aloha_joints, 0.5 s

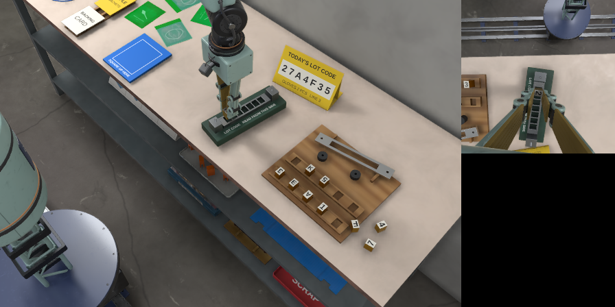R joints 26 46 115 0 19 -18, 652 -297 913, 0 0 -100, 13 99 0, 21. Torso joints 235. Base. Camera 67 -990 1986, 37 44 -82, 74 -67 -3
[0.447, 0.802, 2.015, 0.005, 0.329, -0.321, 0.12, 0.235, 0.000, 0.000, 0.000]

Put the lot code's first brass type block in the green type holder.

[0.447, 0.833, 2.015, 0.004, 0.296, -0.321, 0.08, 0.235, 0.000, 0.000, 0.000]
